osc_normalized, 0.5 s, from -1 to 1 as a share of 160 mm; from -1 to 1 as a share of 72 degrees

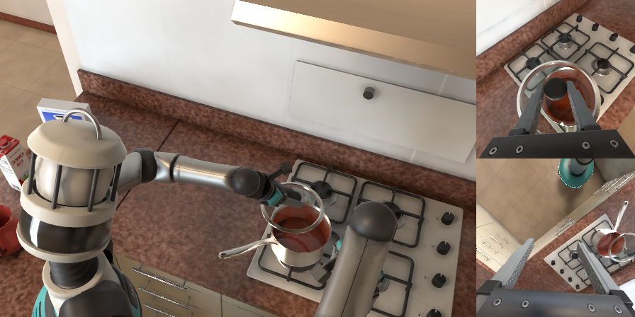R 444 -179 502, 0 0 -100, 0 100 0, 80. L 565 211 255, 69 7 -72, 9 -100 -2, 40. Camera 103 -467 1324, 26 61 -75, 92 -39 1

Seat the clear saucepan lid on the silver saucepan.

[0.000, 0.000, 0.000, 0.000, 0.000, 0.000, -1.00, 0.119, -0.131, -0.172, 0.001, 0.000, -0.052, 0.98]
